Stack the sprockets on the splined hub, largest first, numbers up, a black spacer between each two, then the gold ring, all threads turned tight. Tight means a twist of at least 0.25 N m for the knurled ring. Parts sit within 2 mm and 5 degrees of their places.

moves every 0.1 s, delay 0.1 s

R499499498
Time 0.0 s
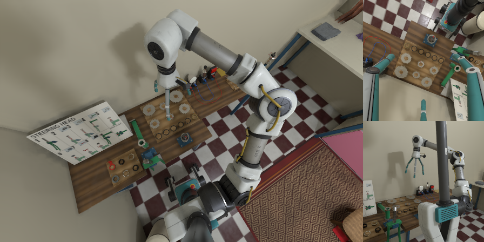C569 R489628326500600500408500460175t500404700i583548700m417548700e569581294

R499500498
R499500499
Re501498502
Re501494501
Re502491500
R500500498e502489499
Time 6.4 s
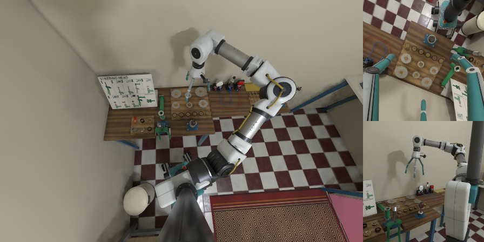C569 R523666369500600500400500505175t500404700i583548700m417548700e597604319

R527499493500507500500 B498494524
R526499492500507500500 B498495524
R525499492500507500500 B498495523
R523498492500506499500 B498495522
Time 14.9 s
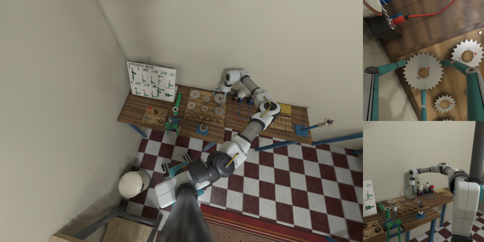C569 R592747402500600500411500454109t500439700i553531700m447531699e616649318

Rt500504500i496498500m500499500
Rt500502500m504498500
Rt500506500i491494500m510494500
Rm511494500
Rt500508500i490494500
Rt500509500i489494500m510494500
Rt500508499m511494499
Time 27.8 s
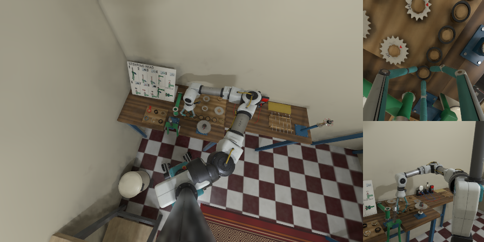C569 R516747361500600500478500403040t500474699i523513699m477514699e597649335

Rt500502500
Rt500503499i495497499m505497499
Rt500504499i494496499m506497499
Rt500504499
Rt500503499m504498499
R500500499t500502500
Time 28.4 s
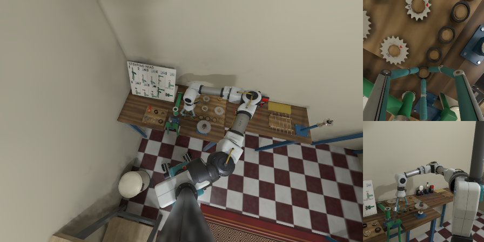C569 R516746361500600500478500403032t500479699i520511699m480511699e597649335

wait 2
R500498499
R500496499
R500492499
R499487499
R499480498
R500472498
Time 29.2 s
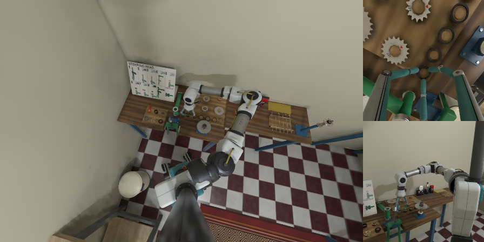C569 R516745361500600500478500403032t500479699i520511699m480511699e597648335

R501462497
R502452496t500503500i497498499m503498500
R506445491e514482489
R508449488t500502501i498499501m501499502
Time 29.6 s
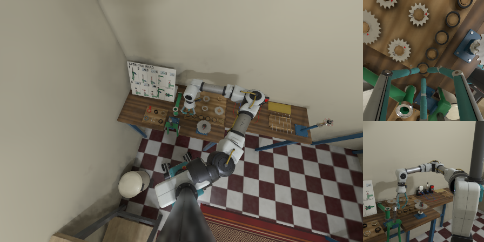C569 R516735360500600500478500403025t500481699i516509698m484510698e599645333

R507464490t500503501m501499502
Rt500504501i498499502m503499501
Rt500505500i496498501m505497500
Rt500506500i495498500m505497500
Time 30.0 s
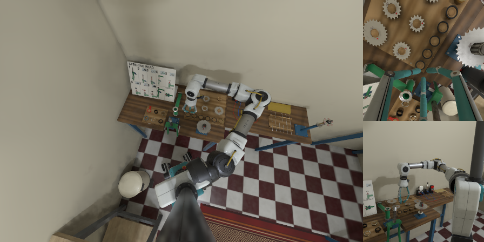C569 R518723358500600500478500403019t500485700i514508700m486508700e602641331

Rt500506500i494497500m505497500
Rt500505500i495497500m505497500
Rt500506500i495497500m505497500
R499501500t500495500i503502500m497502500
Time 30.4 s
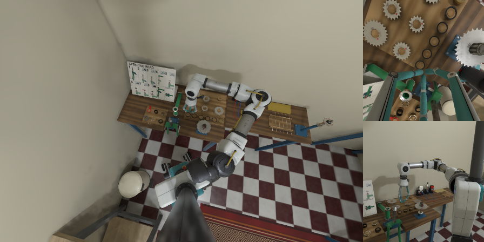C569 R518723358500600500478500403004t500493700i507504700m492504700e602641331

R496507503t500488500i509505500m491505500
R494513506t500483499i514508499m486508499
R494519506t500483500i515508500m485508500
R494522505i510506500m490506500
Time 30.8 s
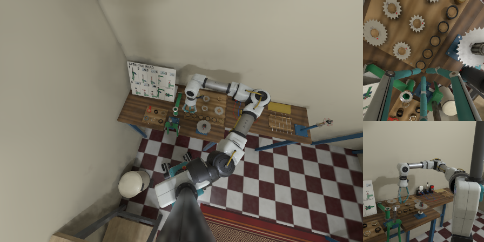C569 R517724359500600500478500403022t500482700i515509700m485509700e601642332

R496524504t500495500
R497524502
R498525501
R498525500
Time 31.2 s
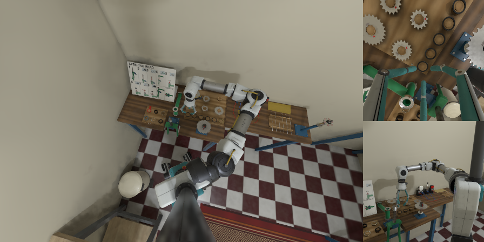C569 R516732361500600500478500403045t500471699i525514700m475514700e599644333

R499525500
R499524499
R500522499
R500519499
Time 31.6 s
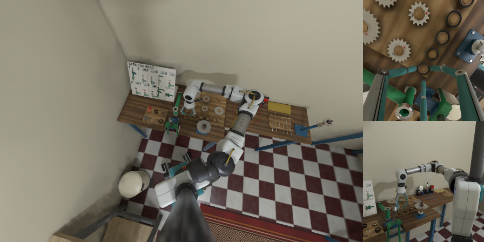C569 R516740361500600500478500403045t500471699i525515700m475515700e598647334

R500515499e499504501
R499512499
R499508499
R499505499
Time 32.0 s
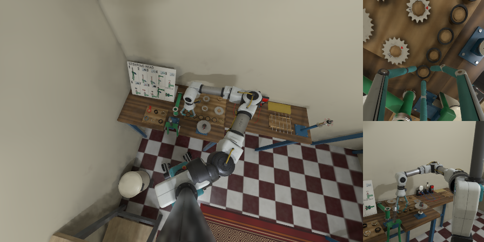C569 R516745361500600500478500403045t500471699i525515700m475515700e597648335

hold
hold
hold
R500499498
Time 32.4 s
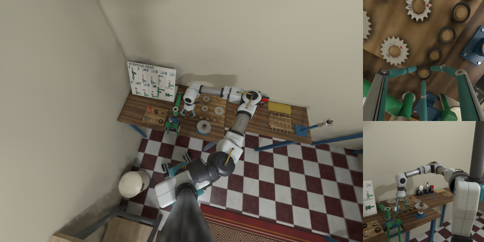C569 R516747361500600500478500403045t500471699i525515700m475515700e597649335

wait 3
Rt500501500i499499500m501499500
Rt500505500i495497500m505497500
hold
Rt500505500i495497500m505497500
Rt500503499i496498498m504498498
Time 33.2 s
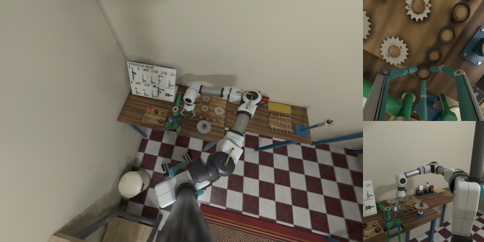C569 R516747361500600500478500403038t500474700i522513700m478513700e597649335

Rt500503499i494497498m506497498
Rt500503499m505497498
Rt500503499i496497499m504497499
hold
hold
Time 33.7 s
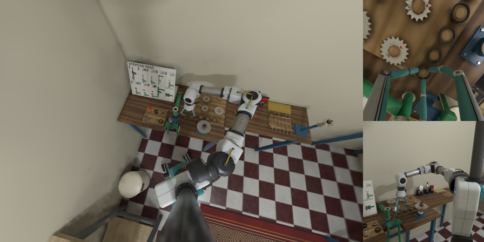C569 R516747361500600500478500403031t500478698i519511699m481510698e597649335

R500498499
R500495499
R500491499
R499487499
R499480499
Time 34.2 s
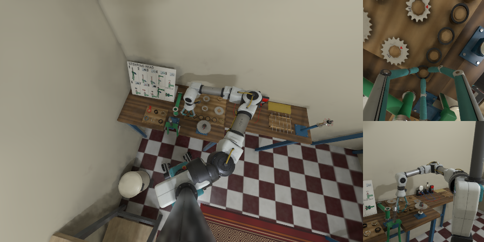C569 R516745361500600500478500403031t500478698i519510699m481510698e597648335

R499473499
R500462498
R502452495
R506445490e514483489
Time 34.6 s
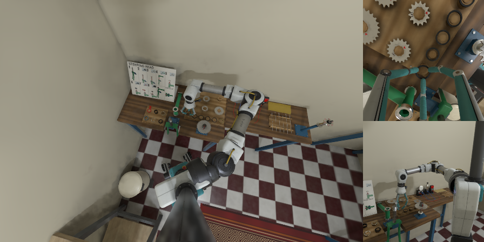C569 R516737361500600500478500403031t500478698i519510699m481510698e598646334

R512441484e519484485
R519444476e527486479
R527452467e534493473
R533464459e540499467
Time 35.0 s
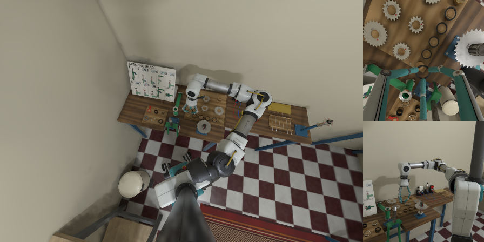C569 R520721356500600501477501403031t500478698i519510699m481510698e603641330

R538476453t500502500
R541486450
R541493449
R539497452
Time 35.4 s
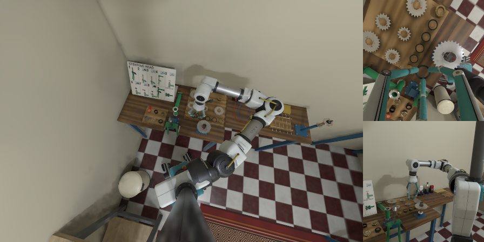C569 R531713343500600501478501403031t500478699i518510699m481510698e615642320

R535499456
R529501464
R523504471
R516507479
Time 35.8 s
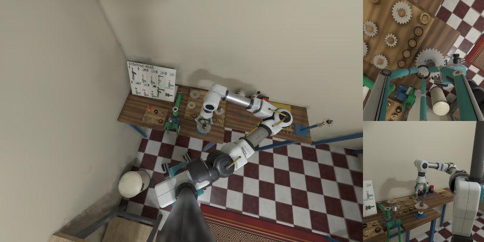C569 R542713330500600501478501403031t500478699i518510699m481510698e625648307

R510508486
R505508492
R502506495
hold
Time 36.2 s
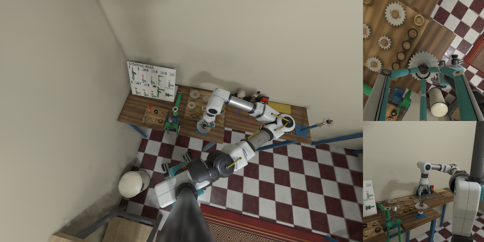C569 R545716326500600500478500403031t500478699i518510699m481510698e629651302

hold
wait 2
R499500499
R499501498
R500503498
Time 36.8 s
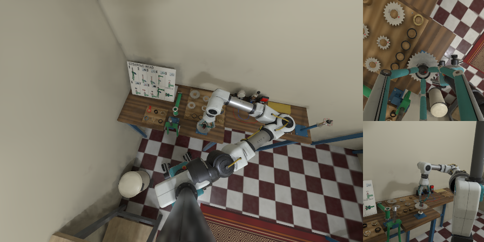C569 R545717326500600500478500403031t500478699i518510699m481510698e629651301

R500504498
R500505498
R499506498
R499507498
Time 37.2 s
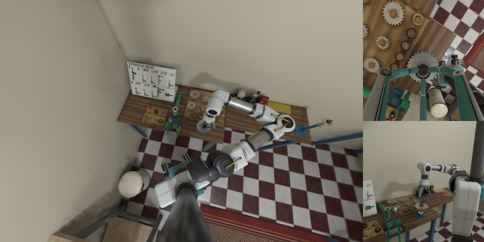C569 R545718326500600500478500403031t500478699i518510699m481510698e630651301

R499507498
R499507499
R499506499
R499506499
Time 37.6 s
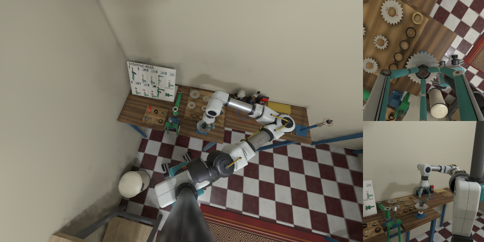C569 R545721326500600500478500403031t500478699i518510699m481510698e630652301

R499505499
R500504498
hold
hold
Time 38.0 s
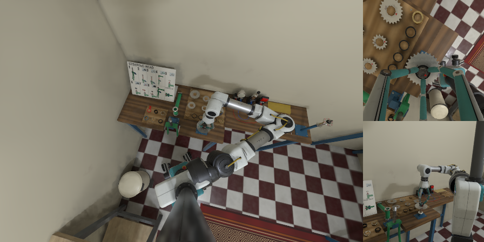C569 R545722326500600500478500403031t500478699i518510699m481510698e630652301

hold
R499499499
R499498499t500501500i499500500m502500500
Rt500497501i504502501m497503501
Rt500494501i507504501m494504501
Rt500494501m494504501
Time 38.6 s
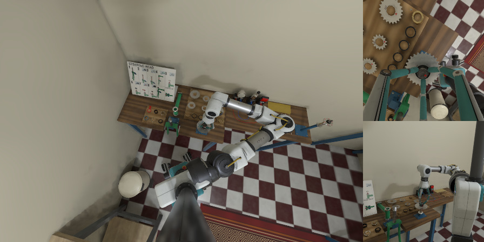C569 R545723326500600500478500403032t500477699i519511699m481511699e630652301

Rt500497500
hold
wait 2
R499491502t500495500i504503500m496503500
R498484507t500489500i509506500m491505500
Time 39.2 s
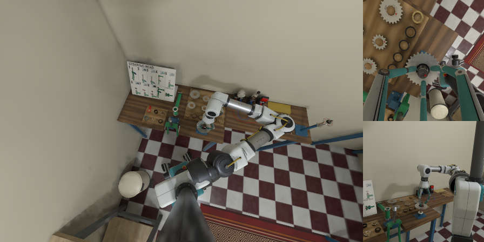C569 R545722326500600500478500403045t500471700i525514700m475514700e630652301

R497480517500502501500t500485500i513508500m487507500
R495481527500504500500t500484500i515508500m485508500
R494486539500506500500t500484500i515508500m485509500
R492491550500507500500t500489500
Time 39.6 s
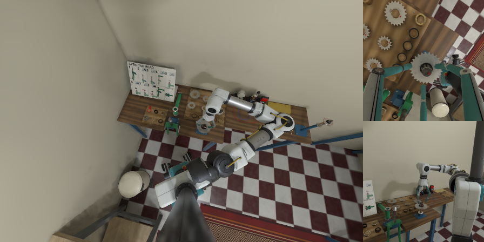C569 R545718330500600500476500403077t500455700i538522700m462522700e629651303

R491495559501508500500
R491497564501508500500i502501500m498501500
R490498567501508500500
R490498569501507500500
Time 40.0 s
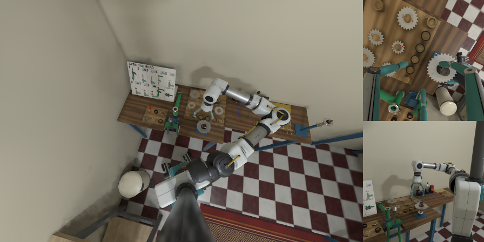C569 R543716347500600499469499405099t500444700i548528700m452528700e623648311

R490499570501507500500
R490499570501507500500
R489501570501508500500
R489503569502508500500e465482530
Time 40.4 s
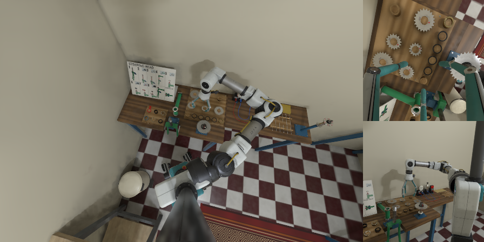C569 R540716368500600499461499408100t500444700i549528700m451528700e615646320

R489507569502508500500
R490510568502507500500
R491517566502507500500
R492525563501507500500
